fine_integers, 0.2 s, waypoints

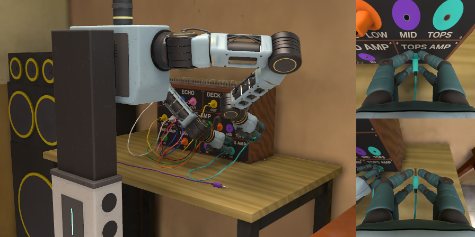R 497 -211 157, 82 6 -57, 5 -100 -3, 7, tips 19 -11 131, 19 12 131, -19 12 131, -19 -12 131. L 577 -29 65, 88 -1 -48, -1 -100 0, 6, tips 18 11 132, 19 -11 131, -19 -12 131, -19 12 131. Base. Camera -918 -1090 511, 74 65 -18, 66 -75 0
49673,-21096,15711,-27367,-470,-14267,684,1859,-1146,13110,1857,1158,13129,-1857,1234,13142,-1857,-1220,13133,57745,-2894,6500,26952,-215,16040,604,1826,1126,13151,1857,-1097,13132,-1857,-1207,13135,-1857,1218,13133,0,0,0

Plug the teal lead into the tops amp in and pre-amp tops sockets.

49739,-21102,15677,-27367,-469,-14259,685,1859,-1147,13108,1857,1164,13125,-1857,-666,12243,-1857,680,12234,58017,-2862,6501,26901,-199,16124,606,1825,1127,13148,1857,-1105,13128,-1857,582,12345,-1857,-576,12338,8,9,-2
